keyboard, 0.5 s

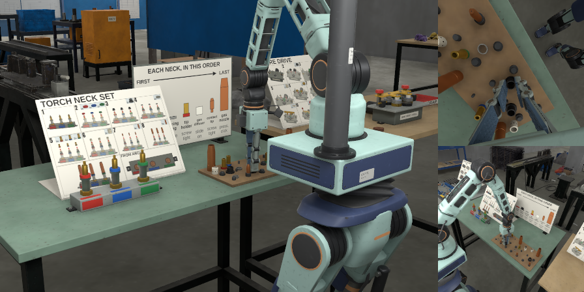R 108 549 1703, 0 100 0, 33 0 -94, 20. Base. Camera 586, 0 28 96, 100 0 0

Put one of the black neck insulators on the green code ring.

> r13 x20
